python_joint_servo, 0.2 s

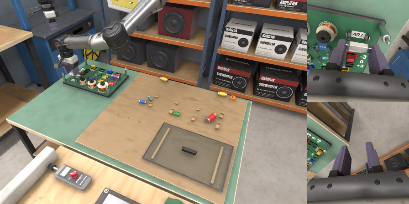R joints 75 79 -87 131 -99 83 -106, 360 -360 228, 0 0 -100, -38 -93 -1, 32. L joints 69 3 -97 78 70 -78 90, 483 -79 75, 1 0 -100, 21 -98 0, 47. Torso joints 509. Base. Camera 1029 918 744, -60 -46 -66, -60 80 0
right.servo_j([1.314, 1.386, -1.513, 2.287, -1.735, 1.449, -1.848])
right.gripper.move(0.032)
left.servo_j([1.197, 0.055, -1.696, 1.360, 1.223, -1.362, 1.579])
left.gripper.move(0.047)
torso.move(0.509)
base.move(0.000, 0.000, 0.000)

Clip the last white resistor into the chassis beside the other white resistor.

right.servo_j([1.313, 1.386, -1.513, 2.288, -1.736, 1.449, -1.846])
left.servo_j([1.180, 0.082, -1.686, 1.382, 1.209, -1.319, 1.574])
left.gripper.move(0.037)
